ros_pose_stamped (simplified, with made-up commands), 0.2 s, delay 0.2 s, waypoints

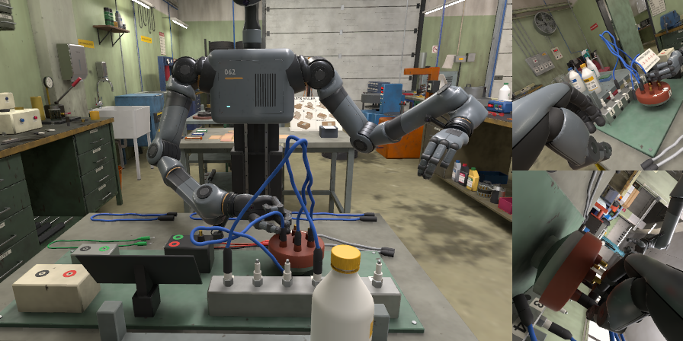R 560 103 124, 85 52 -6, -52 85 4, 5, tips 17 36 124, 25 60 126, 6 55 125, -13 42 58. L 422 470 222, 17 -39 -90, -82 45 -35, 24, tips 17 -27 124, 25 -67 124, 6 -67 124, -13 -40 67. Base. Camera 1281 106 473, -96 -8 -28, -8 100 -1
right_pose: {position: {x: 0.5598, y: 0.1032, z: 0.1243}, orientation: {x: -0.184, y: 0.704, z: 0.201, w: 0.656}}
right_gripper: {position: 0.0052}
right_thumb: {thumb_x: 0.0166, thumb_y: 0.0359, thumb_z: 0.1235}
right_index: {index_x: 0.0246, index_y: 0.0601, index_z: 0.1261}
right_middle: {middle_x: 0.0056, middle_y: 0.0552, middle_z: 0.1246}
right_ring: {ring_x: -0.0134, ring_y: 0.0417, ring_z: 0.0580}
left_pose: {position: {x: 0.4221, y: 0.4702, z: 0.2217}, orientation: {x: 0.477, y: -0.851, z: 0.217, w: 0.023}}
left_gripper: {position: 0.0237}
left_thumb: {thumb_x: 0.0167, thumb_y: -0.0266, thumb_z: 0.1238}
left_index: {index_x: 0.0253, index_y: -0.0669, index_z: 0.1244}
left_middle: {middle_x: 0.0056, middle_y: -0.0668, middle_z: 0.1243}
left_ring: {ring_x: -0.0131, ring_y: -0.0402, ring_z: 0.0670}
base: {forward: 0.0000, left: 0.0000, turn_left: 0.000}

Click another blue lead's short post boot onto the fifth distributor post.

right_pose: {position: {x: 0.5433, y: 0.0916, z: 0.1351}, orientation: {x: -0.185, y: 0.703, z: 0.200, w: 0.657}}
right_gripper: {position: 0.0262}
right_thumb: {thumb_x: 0.0169, thumb_y: 0.0253, thumb_z: 0.1235}
right_index: {index_x: 0.0251, index_y: 0.0673, index_z: 0.1242}
right_middle: {middle_x: 0.0056, middle_y: 0.0676, middle_z: 0.1244}
right_ring: {ring_x: -0.0134, ring_y: 0.0397, ring_z: 0.0657}
left_pose: {position: {x: 0.4224, y: 0.4699, z: 0.2212}, orientation: {x: 0.477, y: -0.851, z: 0.217, w: 0.021}}
left_thumb: {thumb_x: 0.0168, thumb_y: -0.0267, thumb_z: 0.1240}
left_index: {index_x: 0.0252, index_y: -0.0673, index_z: 0.1244}
left_middle: {middle_x: 0.0056, middle_y: -0.0670, middle_z: 0.1243}
left_ring: {ring_x: -0.0133, ring_y: -0.0407, ring_z: 0.0664}
base: {forward: 0.0000, left: 0.0000, turn_left: -0.001}
